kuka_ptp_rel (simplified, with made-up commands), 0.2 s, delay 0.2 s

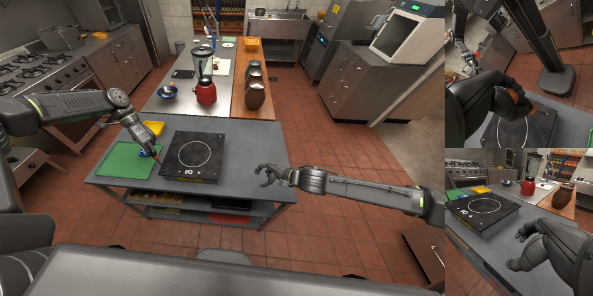R joints 68 63 -106 122 27 -24 89, 418 -116 173, -13 51 -85, 97 25 1, 44, tips 12 11 104, 20 67 105, 5 68 105, -8 34 55, -18 33 50. L joints 105 58 -129 81 139 -80 -118, 454 334 254, 0 0 -100, 56 83 0, 23, tips 12 -20 104, 19 -53 105, 5 -58 105, -9 -36 47, -18 -35 43. Torso joints 916. Base. Head 6 51. Camera 129 8 720, 62 6 -78, 10 -99 0

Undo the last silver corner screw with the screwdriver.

R: GRIP(44.3)
L: PTP_REL {A1 -0.26, A2 -0.10, A3 0.03, A4 -0.23, A5 0.02, A6 0.07, A7 -0.20}
L: GRIP(8.4)
